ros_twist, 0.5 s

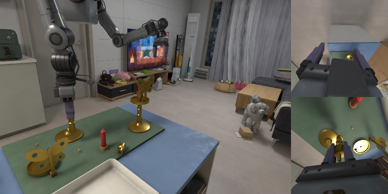R 117 -597 151, 0 -1 -100, 32 -95 1, 26. L 536 -19 332, -2 -17 -98, 61 -78 12, 94. Base. Camera 379 -1208 456, 6 94 -34, 100 -4 5

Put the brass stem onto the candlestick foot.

right_twist: {linear: {x: -0.070, y: 0.098, z: 0.000}, angular: {x: 0.00, y: -0.01, z: 0.87}}
right_gripper: {position: 0.000}
left_twist: {linear: {x: 0.000, y: 0.000, z: 0.000}, angular: {x: 0.00, y: 0.00, z: 0.00}}
left_gripper: {position: 0.094}
cmd_vel: {linear: {x: 0.000, y: 0.000}, angular: {z: 0.000}}
